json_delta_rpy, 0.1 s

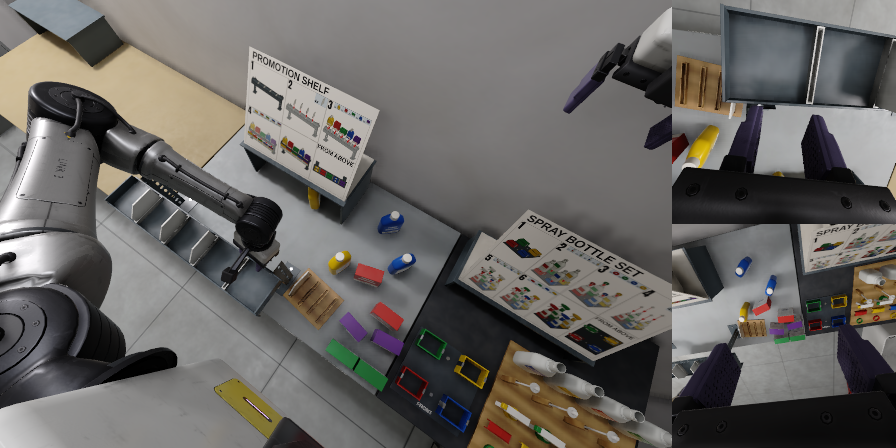R 629 -122 1519, 0 0 -100, 0 -100 0, 94. L 231 296 1127, -33 13 -93, 6 99 11, 40. Base. Head 34 69. Camera 206 32 1799, 30 20 -93, 57 -82 0

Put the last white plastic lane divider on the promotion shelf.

{"left": {"position": {"x": 5.8, "y": -21.4, "z": -9.4}, "rotation": {"roll": 1.0, "pitch": -0.2, "yaw": -0.7}}}
